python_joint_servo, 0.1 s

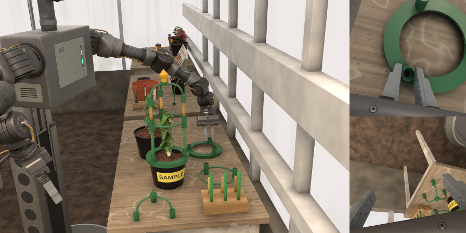R joints 115 96 -111 109 -78 11 55, 365 -556 282, 22 26 -94, -77 64 0, 110. L joints 67 41 -113 42 -31 39 40, 601 435 35, 18 -47 -87, -93 -36 0, 21. Torso joints 766. Base. Camera 969 -1328 805, -28 90 -34, 96 28 -4
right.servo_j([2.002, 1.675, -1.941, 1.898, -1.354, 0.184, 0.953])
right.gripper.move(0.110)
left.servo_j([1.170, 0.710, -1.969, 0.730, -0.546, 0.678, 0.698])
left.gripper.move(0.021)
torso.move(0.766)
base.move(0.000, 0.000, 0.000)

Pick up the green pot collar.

right.servo_j([2.003, 1.678, -1.940, 1.900, -1.356, 0.184, 0.952])
left.servo_j([1.226, 0.769, -1.952, 0.847, -0.593, 0.623, 0.702])
left.gripper.move(0.000)
